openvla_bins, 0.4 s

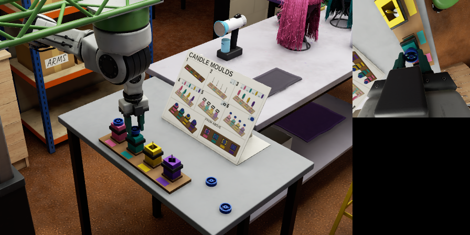R -149 38 1735, -1 84 54, -88 25 -40, 37. Base. Camera 1944, 0 -84 -54

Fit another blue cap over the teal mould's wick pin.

128 134 132 128 128 128 1 128 128 128
